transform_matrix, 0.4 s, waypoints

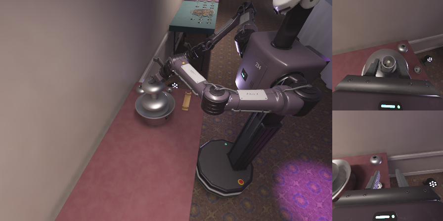R 399 -542 260, 76 -31 -58, -38 -93 0, 46. L 592 -235 346, 53 -47 -70, -66 -75 0, 49. Base. Camera 591 591 984, -6 -66 -75, -99 11 -2
right matrix: 0.534 -0.380 0.756 0.399 -0.218 -0.925 -0.311 -0.542 0.817 0.001 -0.577 0.260; gripper: 0.046
left matrix: 0.528 -0.659 0.535 0.592 -0.460 -0.752 -0.472 -0.235 0.713 0.003 -0.701 0.346; gripper: 0.049
base: 0.000 0.000 0.000

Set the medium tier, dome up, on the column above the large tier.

right matrix: 0.533 -0.380 0.756 0.399 -0.218 -0.925 -0.311 -0.543 0.817 0.001 -0.576 0.260
left matrix: 0.529 -0.659 0.535 0.592 -0.462 -0.752 -0.470 -0.235 0.712 0.001 -0.702 0.318; gripper: 0.039
